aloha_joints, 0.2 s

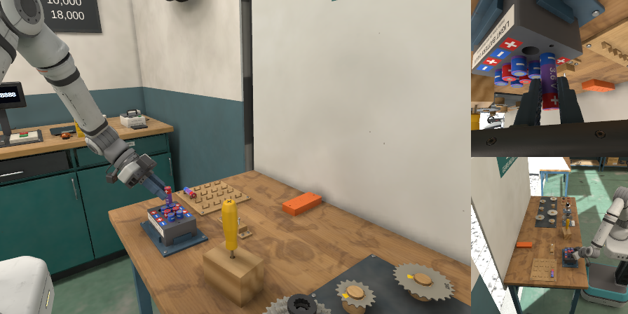R joints -60 36 112 -60 57 -39, 440 334 103, 60 -42 -68, 58 81 1, 17. Torso joints 494. Camera 319 -433 446, 39 87 -31, 91 -42 -3
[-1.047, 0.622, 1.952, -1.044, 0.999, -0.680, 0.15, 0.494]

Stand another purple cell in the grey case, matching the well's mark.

[-1.047, 0.648, 1.953, -1.060, 0.985, -0.653, 0.00, 0.494]
